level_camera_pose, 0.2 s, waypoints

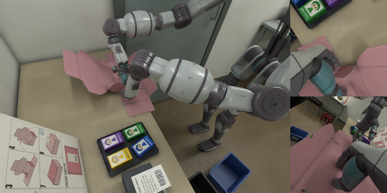R -95 650 769, 0 100 -1, 37 -1 -93, 40, tips 22 28 153, 30 88 154, 6 89 154. L -78 580 594, -44 48 75, -20 -87 44, 70, tips 21 -13 153, 30 -103 155, 5 -103 154. Base. Camera 1474, 5 75 66, 100 -7 0
R476663442500600499537499407040t500500500i500500500m500500500 L481645398456548575480413544070t500500500i500500500m500500500 B500500500

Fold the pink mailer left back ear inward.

R477665442501600498537498407041t501499500 L491645391454546576483412544070i499500499
